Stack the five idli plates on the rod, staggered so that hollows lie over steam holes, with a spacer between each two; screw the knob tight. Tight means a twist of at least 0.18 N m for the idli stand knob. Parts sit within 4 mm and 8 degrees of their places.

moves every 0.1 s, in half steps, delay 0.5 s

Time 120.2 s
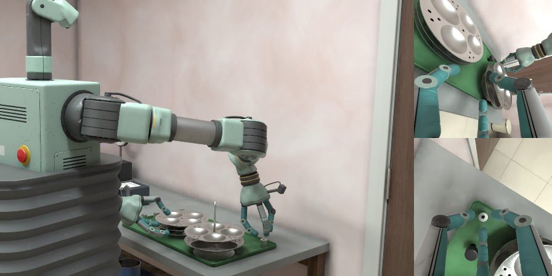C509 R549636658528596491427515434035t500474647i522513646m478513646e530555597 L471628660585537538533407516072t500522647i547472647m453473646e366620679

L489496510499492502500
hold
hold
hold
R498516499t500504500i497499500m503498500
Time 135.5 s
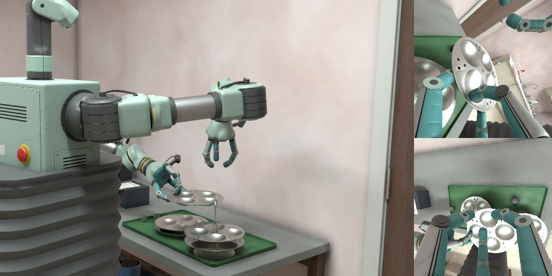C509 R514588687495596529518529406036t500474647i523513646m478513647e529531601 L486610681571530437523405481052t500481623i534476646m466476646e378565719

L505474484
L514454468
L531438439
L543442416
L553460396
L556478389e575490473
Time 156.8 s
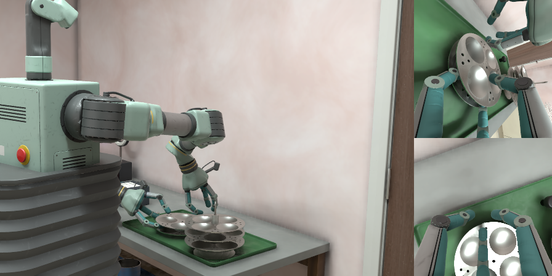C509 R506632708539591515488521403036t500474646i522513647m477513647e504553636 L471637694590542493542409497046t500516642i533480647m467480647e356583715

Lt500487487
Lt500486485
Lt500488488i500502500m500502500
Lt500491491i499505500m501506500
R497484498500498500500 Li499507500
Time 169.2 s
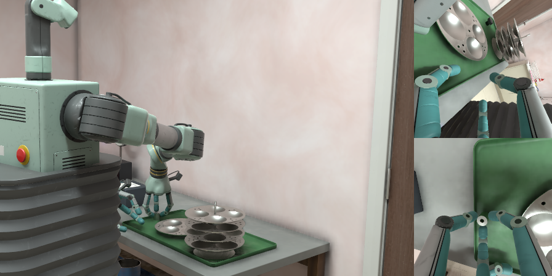C509 R462642723494596528519529406023t500481646i517510647m483510647e490566642 L448635685580542457537409481072t500523647i547473647m452473646e340575716

R501476496t500515493i484491490m517491490
R503454492t500513494
R518434469500502500500
R535426439497506501500
R555428409496508499500m516492491
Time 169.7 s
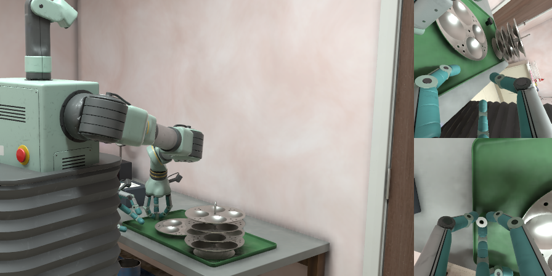C509 R462643723495596529518529406017t500482647i513507647m486507647e490567642 L448635685580542457537409481072t500523647i547473647m452473646e340575716

R564434391494510501500e599460426
R570438381494510501500
R572440380494512501500
R572440380493512500500 L499498497
R572442380493512500500
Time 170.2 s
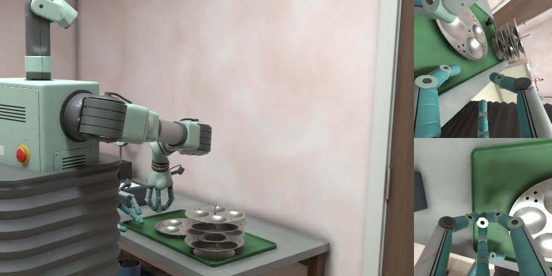C509 R465634718495596528517528406015t500484646i513507646m486507646e496562640 L448635685580542457537409481072t500523647i547473647m452473646e340575716

R572442380493510500500
R573442378493510500500
R573442378493510500500
R572442380493512500500
R570442378493512500500
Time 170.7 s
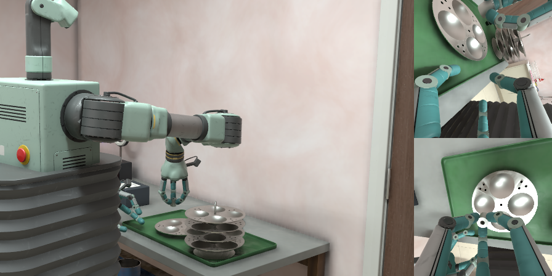C509 R479622696497597525510525404015t500484646i513507646m486507646e516553623 L448635685580542457537409481072t500523647i547473647m452473646e340575716

R570442378493512500500
R570442381493510500500
R569444383493510500500
R562452395494510498500t500511495i484490490m517493491
R552464410494508498500
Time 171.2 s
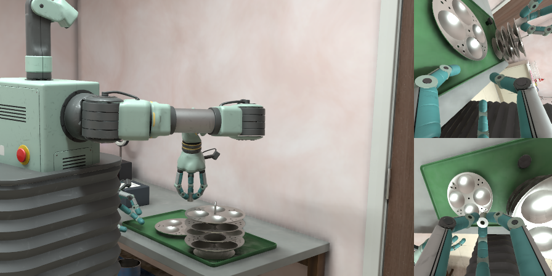C509 R494611672499598521502521402015t500484646i513507646m486507646e529544602 L448635684580542457537409481072t500523647i547473647m452473646e340575716

R533488438496506499500
R519508467
R506516487
hold
R498504499
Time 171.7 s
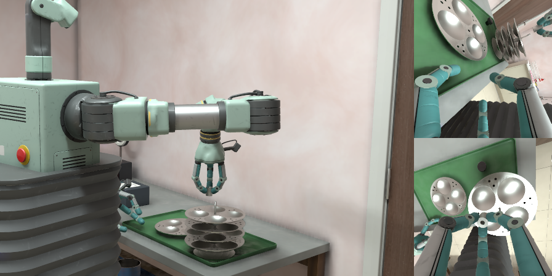C509 R508600649501599517495517402015t500484646i513507646m487508646e535537577 L448635684580542457537409480072t500523647i547473647m452473646e340575716

hold
hold
hold
hold
hold
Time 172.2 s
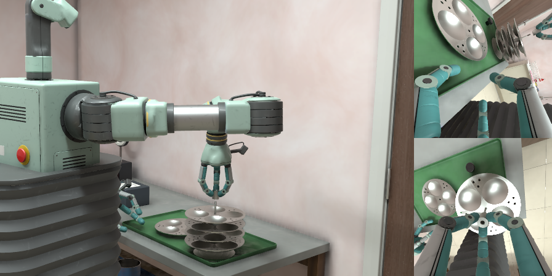C509 R512602644501599516493516401015t500484646i513507646m487508646e536537568 L448635685580542457538409481072t500523647i547473647m452473646e340575716

R497498501
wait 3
R498498499503500495500
R497500501507500493500
R496504499507500493500
R497508498
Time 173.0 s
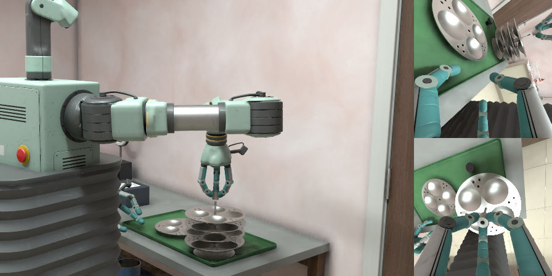C509 R512602644501599515493516401015t500484646i513507646m487508646e536537569 L448635684580542457538409480072t500523647i547473647m452473646e340575716

R497512498
R499518497
R498530499
R498542499
R498544499
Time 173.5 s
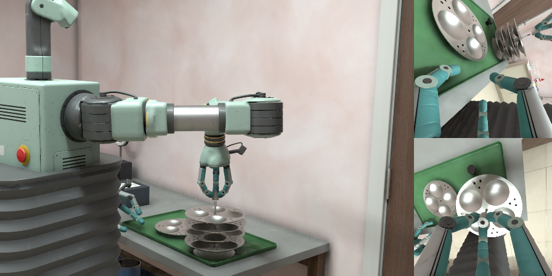C509 R511602644504598518494519402015t500484646i513507646m487508646e536538568 L448635684580542457538409480072t500523647i547473647m452473646e340575716

R498540499
R498526499
hold
hold
hold
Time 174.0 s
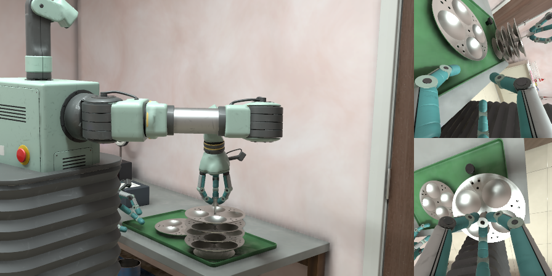C509 R512608644504598519494519402015t500484646i513507646m487508646e536540568 L448635684580542457538409480072t500523647i547473647m452473646e340575716

hold
R498498499500502500500t500505498i491495496m508496496 L509498520t500516500i487508500m514508500
Rt500501500i499500500m501500500 L519498541
R498498499500504500500t500499500i501501500m499501500 L534496572
R498492499t500497500i502501500m498501500 L541496591
R498470499500500500500t500496499i503501499m497502499 L548496606
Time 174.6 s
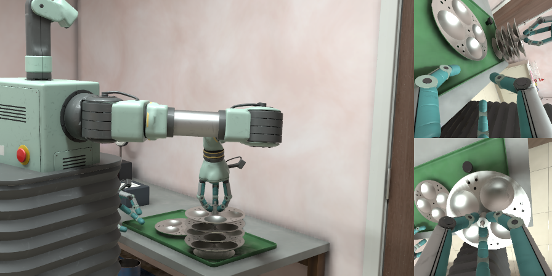C509 R511613644504598519494519402015t500484646i513507646m487508646e536543569 L448635684580542457538409480072t500523647i547473647m452473646e340575716

R498444506501496498500t500492499i508504499m492504499 L550498607i499501500
R496436538501492491500t500494500m493504500 L551506586
R495444578503488485500i505504500 L550516559
R491466616503484478500t500498501e487464625 L545524527
R490484637503482473500e477472645 L534528506
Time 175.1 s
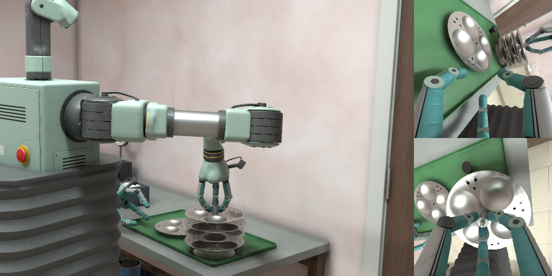C509 R511613644505598519492519402020t500482646i516509647m485509647e536543569 L453635696580542457537409480062t500539647i534480647m466480646e344575717

R487496647504482472500e467482653 L522520495e535512494
R489508645505482470500
R487530637504482472500
R489558622505484474500
R491590602504486479500
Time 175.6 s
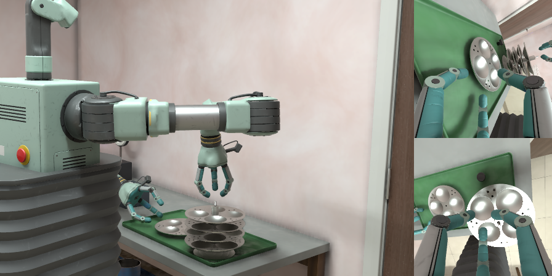C509 R511603656511597520500520402035t500475646i522513646m478513646e535538578 L463638710580542457537409481062t500539647i534481647m466480646e356578717

R494612579504488483500
R496620557503492488500
R498616539504494491500
R497598522
R499576509502498497500
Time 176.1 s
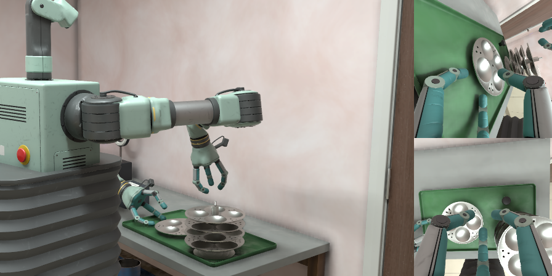C509 R509609684526593525516521404036t500474646i522513646m478513646e527537606 L465640709580542457537409481062t500539647i534481647m466480646e360579716

R497546501
hold
hold
hold
hold
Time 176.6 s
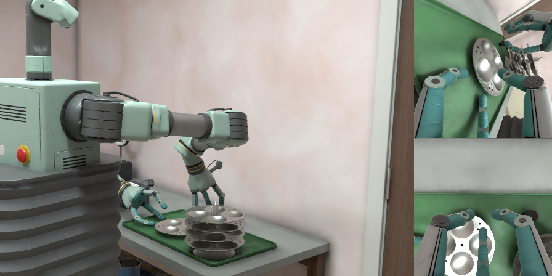C509 R509631695532591528522521405036t500474646i522513646m478513646e519551619 L465641709580542457537409481062t500539647i534481647m466480646e360579716

hold
hold
R501496496
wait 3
R502514497
R502528497 L501496498
R502536497
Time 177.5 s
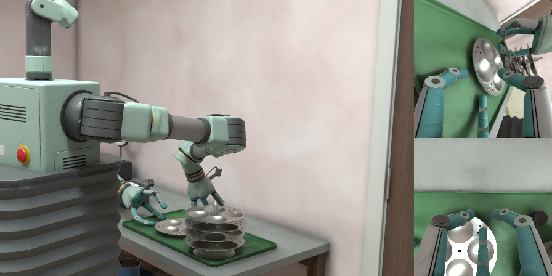C509 R509635695532591528523521405036t500474646i522513646m478513646e518556619 L465640709580542457537409481062t500539647i534481647m466480646e360579716

R501530498 L502496497
R499520497 L510498492
R499514497 L519498486
R499510497 L532498480
Rm497500501 L541496474
Rm496500501 L544496474
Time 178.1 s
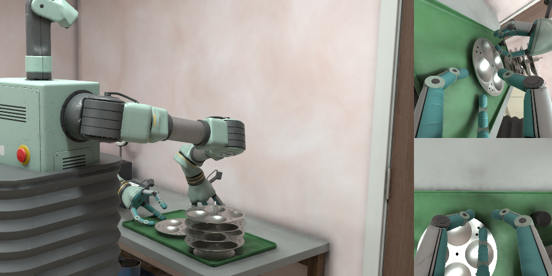C509 R509639695532591528523521405036t500474646i522513646m478513646e518558619 L465640709580542457537409481062t500539647i534481647m466480646e360579716

R498496499 L540496476
R497490498m495501502 L530498479
R497480498 L520498487
R497468498m494501502
R499462497 L503496495
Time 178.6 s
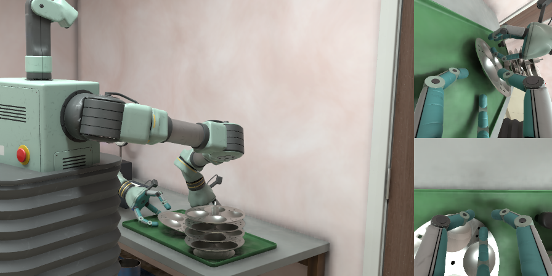C509 R510642695532591528523521405034t500474646i522513646m480513646e517560619 L469640707580542457537409481062t500539647i534481647m466480646e363580716

R499468497
Rm501500499
Rm503500499
hold
hold
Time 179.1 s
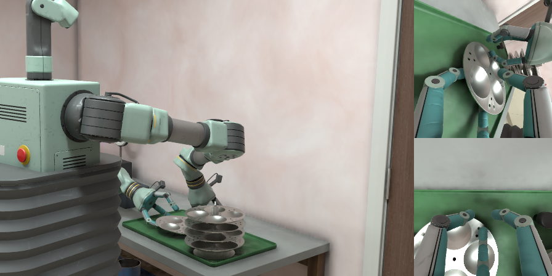C509 R509640695532591528523521405035t500474646i522513646m478513647e518559619 L475641704580542457538409481062t500539647i534481647m466480646e368581715

hold
hold
L497496498
hold
hold
hold
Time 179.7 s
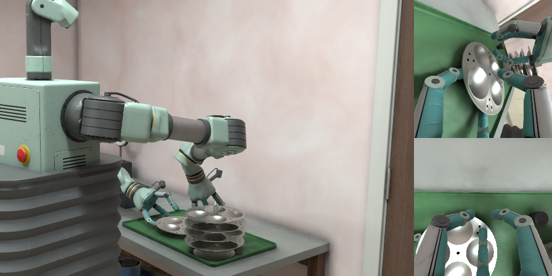C509 R509636695532591528523521405036t500474646i522513646m477513647e518557619 L475640704580542457537409481062t500539647i534481647m466480646e368581715

Lt500489500
Lt500492503
Lt500483497
Lt500475489
Lt500475488
Lt500480489
Lt500484491
Lt500486492
Lt500487492
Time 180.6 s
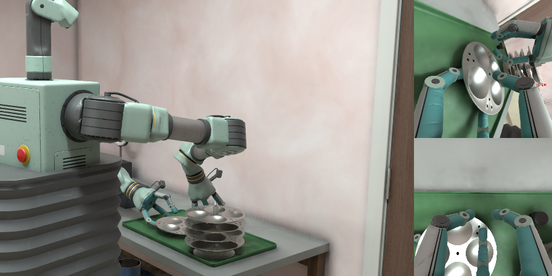C509 R509636695532591528523521405036t500474646i522513646m477513647e518557619 L475640704580542457537409481053t500525647i534481647m466480646e368581715

Lt500487492
Lt500487488
Lt500486482
Lt500488487m500502500
Lt500491492i498505499m501505500
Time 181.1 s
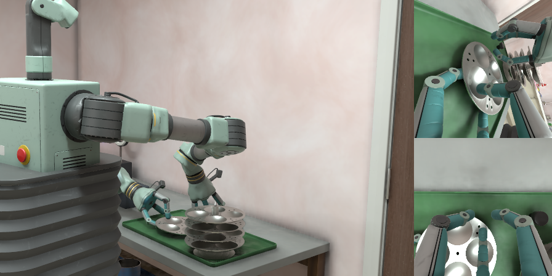C509 R509636695532591528523521405036t500474646i522513646m477513647e518557619 L475640704580542457537409481040t500494630i534481647m466480646e368581715

R501484498 Lt500493494m502507500
R505460496499502502500 L498498499t500494494i497507499
R518446488497510505500 L498488499501500498500t500494494m503507499
R537448476491522511500 L498470499499500497500
R553460466487532516500 L497444498500500493500
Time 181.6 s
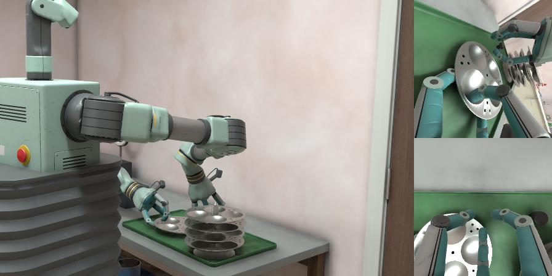C509 R509636695532591528523521405036t500474646i522513646m477513647e518557619 L475640704580542457537409480052t500481621i535477647m466476646e368581715

R564470461485538519500 L497418498497500491500
R571472458485540519500 L496400495496500488500
R572474456484540521500 L495388497495500485500
R572474456484542521500 L500388488495498485500
R573474457484542521500 L505388477497498486500
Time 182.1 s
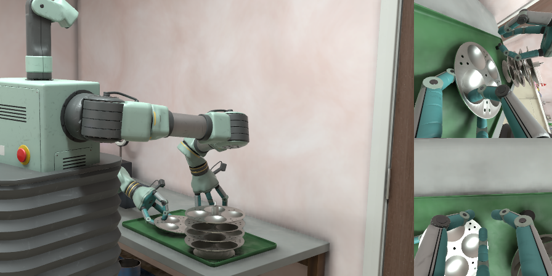C509 R513630693531592523516519403036t500474646i522513646m477513647e520552618 L475638704580541457536409480052t500481622i534476647m466477646e367580715

R571474458484542518500 L519408448498496489500
R572474456484542518500 L536434419498496492500
R571476458484540518500 L546464396499494494500
R567478460486538517500 L551480390499494497500
R556480465487532516500 L544490400498494499500
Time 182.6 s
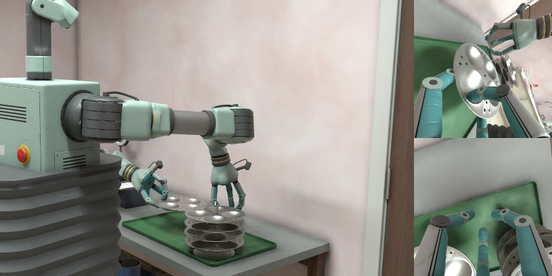C509 R527625685522597506487509401036t500474646i522513646m477513647e523548614 L475619703584533457529406483052t500480622i534475647m467477646e361573719

R543484471490524512500 L535492420
R528486480493516507500 L523496446498496499500
hold
R503494495 L502496487
R498496496500502500500
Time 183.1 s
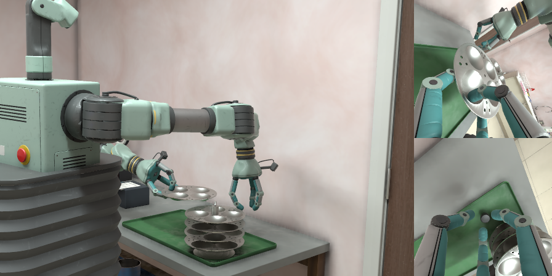C509 R541621677508599491460495409036t500474646i522513646m477513647e523546614 L483609687587530460525405484052t500481622i534475647m467477646e364569720

hold
L498496499
hold
hold
hold
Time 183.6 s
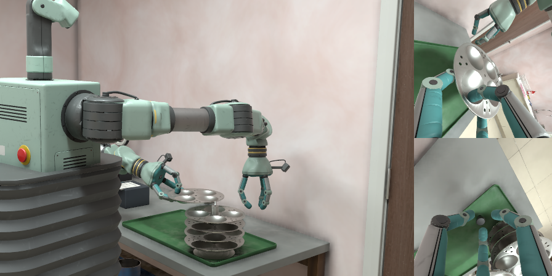C509 R546619674503599486452489413036t500474646i522513646m477513647e522545616 L487608679588529461525404485052t500480622i534475647m467477646e371568720

R494498498
hold
hold
hold
hold
L505476484501502498500
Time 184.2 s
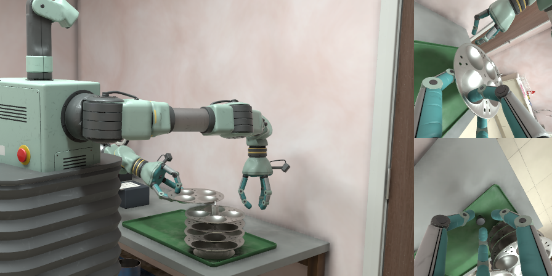C509 R546619674503599486451489413036t500474646i522513646m477513647e522545615 L487608679588529461525404485052t500481622i534475647m467477646e371568720

L515456467
L532444437501504496500
R498496496 L542448413
L553464394e592480479
L557480387
L551496397
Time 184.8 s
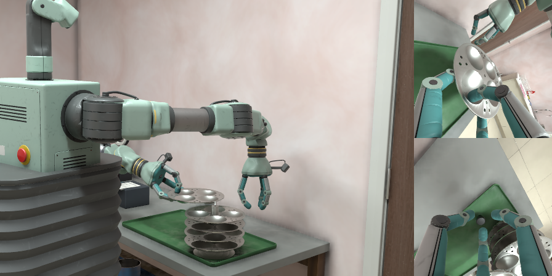C509 R545619674503599486451489413036t500474646i522513646m477513647e522545616 L488607678587529461525404485052t500480622i534475647m467477646e371568720

L540508416
L525516447
L510522473
L499518490
L497508498
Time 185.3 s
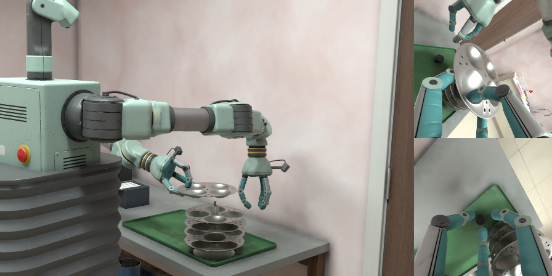C509 R545619674503599486451489413036t500474646i522513646m477513647e522545615 L497600661587528460523404485052t500480622i534475647m467477646e386561718

hold
hold
hold
L498498499
L498500499
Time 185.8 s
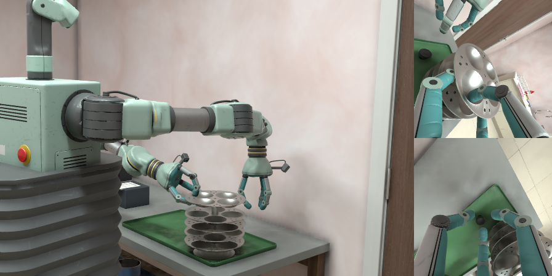C509 R545619674503599486451489413036t500474646i522513646m477513647e522545615 L502603652587528460524404485052t500481622i534475647m467477646e395564713

L497502498
L497504498
L497506498
L498506499
L498508499
L497506498
L496504499
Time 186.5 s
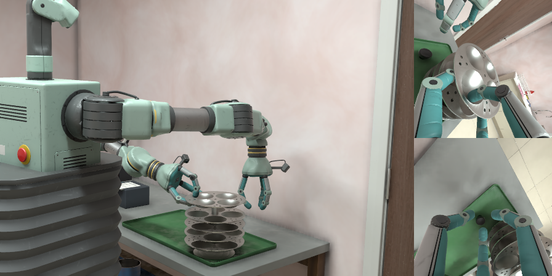C509 R545619674503599486451489413036t500474646i522513646m477513647e522545615 L502604652587528460523404485052t500480622i534475647m467477646e396565713

hold
hold
hold
hold
hold
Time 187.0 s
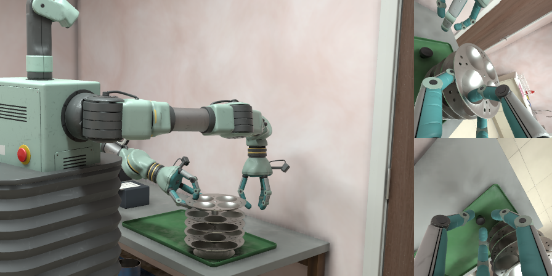C509 R545619674503599486451489413036t500474646i522513646m477513647e522545615 L502606652587528460523404485052t500481622i534475647m467477646e395567712

hold
hold
hold
L496504499
L496512499
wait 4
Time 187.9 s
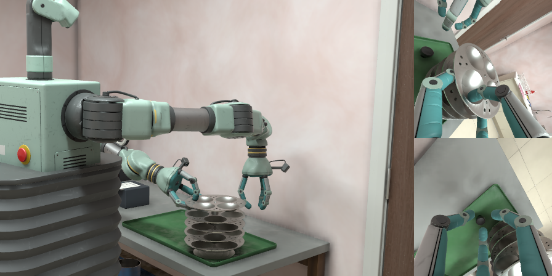C509 R545619674503599486451489413036t500474646i522513646m477513647e522545615 L502607652587528460523404485052t500480622i534475647m467477646e395567712

hold
hold
Lt500516517i513492500m487492500
Lt500519519i515492500m486492501
Li515492500m485492500
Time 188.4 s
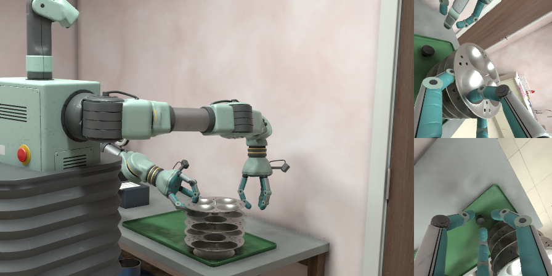C509 R545619674503599486451489413036t500474646i522513646m477513647e522545615 L502608652587528460523404485052t500481622i534475647m467478646e395569712

Lt500511505i508497500m491496500
Lt500510503i501502500m498501500
Lt500510502i498504500
L498498499t500510502m502503500
Lt500510501i498503500
Lt500512503
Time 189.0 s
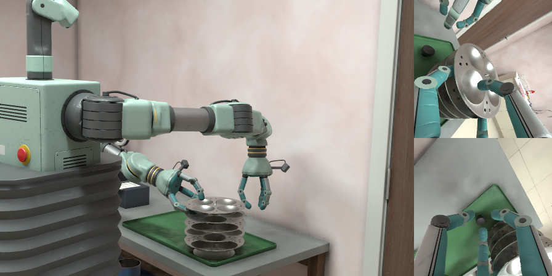C509 R545619674503599486451489413036t500474646i522513646m477513647e522545615 L502608652587528460523404485061t500498640i548468647m453470646e394569712

Lt500512504
hold
Lt500504502
hold
hold
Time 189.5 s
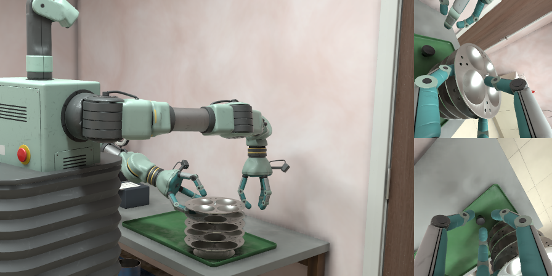C509 R545619674503599486451489413036t500474646i522513646m477513647e522545615 L502609652587528460523404485066t500513643i547472647m452472646e395570712

R479506496t500495500i505502500m496502500 L485498505
R458516494 L471498512
R433528492i504502500 L444498523
R420536491 L423496531
R424548491 L399486530
R439556494 L386476521
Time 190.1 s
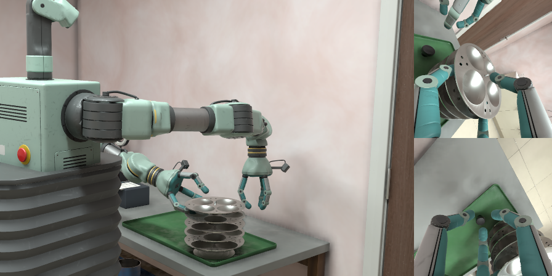C509 R545619674503599486451489413036t500474646i522513646m477513647e522545615 L502609652587528460523404485072t500523647i547473647m453473646e395570712

R464556496 L380466508
R482546498 L385462497
R492530497 L405464493
L427468491
L455480492
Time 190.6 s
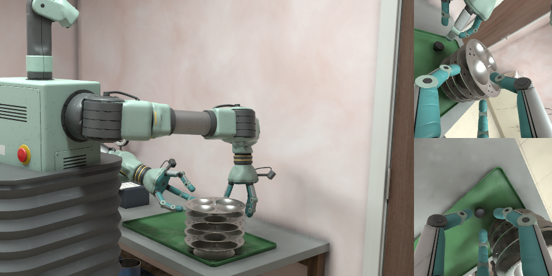C509 R533626672503599486451489413046t500469646i527515646m473515647e524548612 L489608657587528460523404485072t500523647i547473647m453473646e384569716

hold
hold
hold
hold
hold
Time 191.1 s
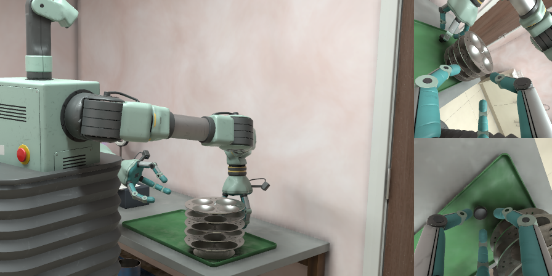C509 R530634672503599486451489413046t500469646i527515646m473515647e523554613 L470602656587528460523404485072t500523647i547473647m453473646e367564721

hold
hold
L499498497
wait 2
R499516497t500505500i496498500m505497500
R499534497
R499544497t500505500i496498500
R498540499t500505500i496498500m505497500
R498524499t500505500i496498500m505497500
Rt500505500i496498500m505497500
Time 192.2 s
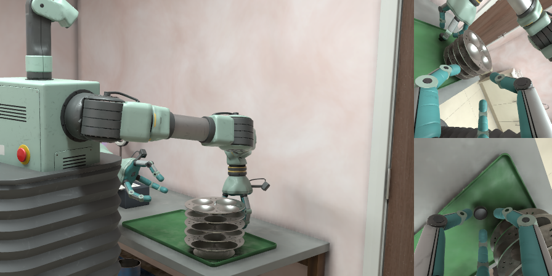C509 R530634672503599486451489413046t500469646i527515646m473515647e523554613 L468601656587528460523404485072t500523647i547473647m453473646e365563722

R498502496t500502500i496498500m505497500
Rt500499500i496498500m500500499
Rt500504498i495497498m506496497
R499496497t500514494i485491492m517490491
R498476499t500522490i476486485m526485484
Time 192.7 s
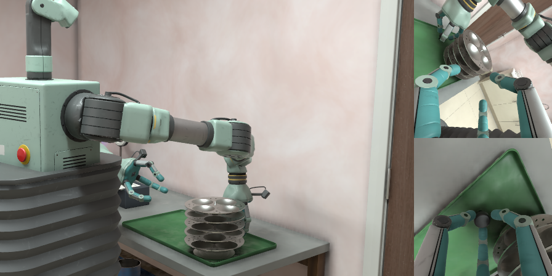C509 R530641672503599486451489413031t500477647i522512647m480511647e521558614 L468601656587528460523404485072t500523647i547473647m453473646e365563722

R498450499t500517492i481489489m521487488
R498412499
R498384496
R498360496
R496350495
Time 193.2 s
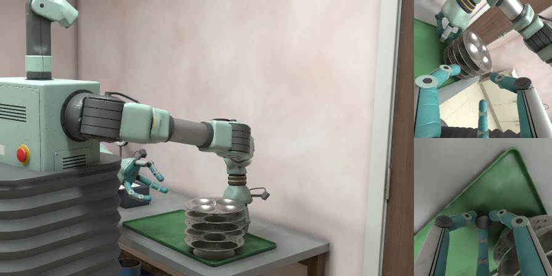C509 R530642672503599486451489413025t500479646i518510646m483510646e521559614 L468601656587527460523404485072t500523647i547473647m453473646e365563722

R492348487500498500500
R482354476500494500500
R463378447500486500500
R443408420500478500500
R426446394499472502500
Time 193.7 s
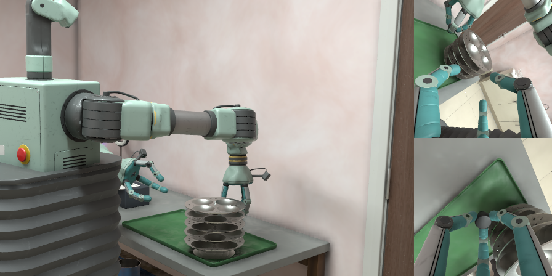C509 R530623672503599486451490413025t500480646i518510646m483511646e524548612 L468601656587527460523404485072t500523647i547473647m453473646e365563722

R419474383499470502500t500518491i478488487m523484486
R422492389499470502500t500521489i475487484m525483483e524500420
R433502406499474502500t500523488i473485482m528482481e518512435
R453516436e512518460
R474526464497490501500
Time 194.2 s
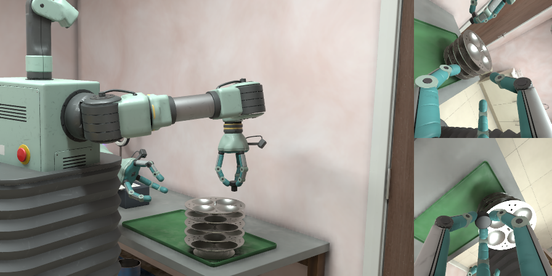C509 R525598664504599487458490410025t500480646i518510646m483511646e528531603 L468601656587527460523404485072t500523647i547473647m453473646e365563722

R488524485t500517492i480489489m522485487
Rt500516493i482490490m520486488
R496504499500500500500
hold
hold
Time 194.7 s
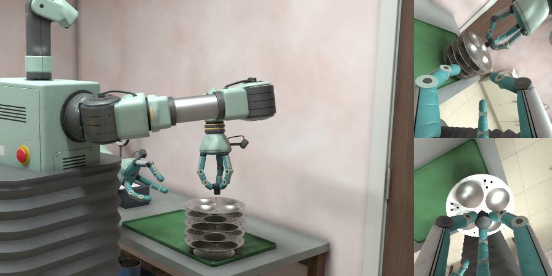C509 R512598645506599488475490404024t500480646i517510645m483510646e533530587 L468601656587528460523404485072t500523647i547473647m453473646e365563722

hold
hold
R498498499
R500498500
hold
hold
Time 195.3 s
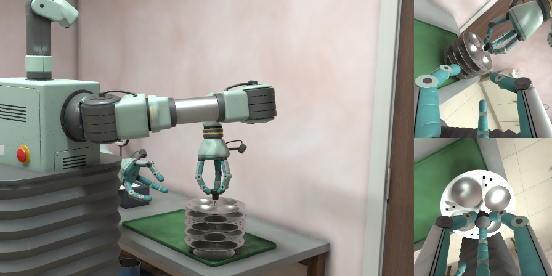C509 R511600644506599487476489404025t500480646i518510646m482510647e533531587 L468601656587528460523404485072t500523647i547473647m453473646e365563722

hold
R496498502
R494498501
R494500501
R496502499
R497504501
R498508499
R498510499
